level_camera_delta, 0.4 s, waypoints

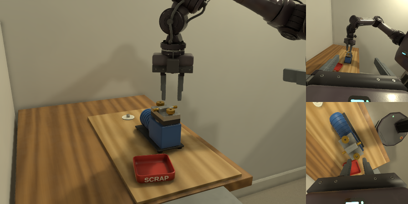R 56 249 779, 0 100 0, 100 0 -5, 34. L 275 100 464, -41 10 91, 91 -7 41, 110. Base. Camera 434, 0 33 95, 100 -1 0

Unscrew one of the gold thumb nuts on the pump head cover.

R499535503499500501500 L500500500500500500500 B500500500
